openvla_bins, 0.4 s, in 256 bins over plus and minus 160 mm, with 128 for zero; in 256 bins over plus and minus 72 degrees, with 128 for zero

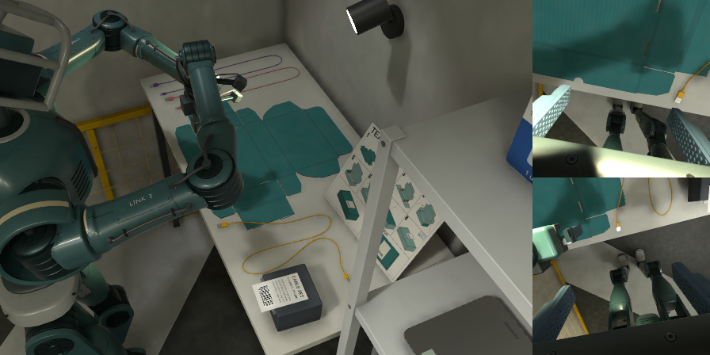R -138 -100 1310, 0 68 73, 39 68 -63, 110. L -146 -83 1557, 0 67 74, 38 69 -62, 110. Base. Camera 2072, 0 -68 -73

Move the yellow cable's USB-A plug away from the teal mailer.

128 128 128 128 128 128 255 128 128 128 128 128 128 255 136 177 128
